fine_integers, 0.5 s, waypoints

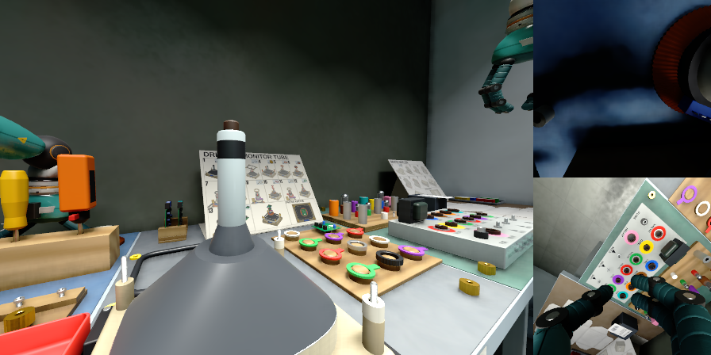R 513 -606 342, 16 -13 -98, 51 86 -3, 19, tips 0 -19 145, 12 18 146, -12 18 146. L 619 415 0, 0 3 -100, 21 -98 -3, 126, tips 0 102 126, 12 -102 129, -12 -102 129. Base. Head -7 2. Camera 183 -11 195, 99 -12 -4, -12 -99 0
51313,-60594,34198,7825,28426,-1258,1940,0,-1886,14540,1151,1773,14639,-1152,1756,14630,61861,41520,27,-30913,-3265,7,12610,0,10158,12616,1152,-10166,12933,-1151,-10166,12933,0,0,0,-1211,361

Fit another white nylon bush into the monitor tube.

51313,-60567,34200,7826,28427,-1258,1948,0,-1893,14537,1151,1783,14635,-1152,1690,14630,61871,41481,726,-30996,-3273,36,12610,0,9248,13409,1152,-9306,13447,-1152,-9303,13450,2,-26,1,-1198,373
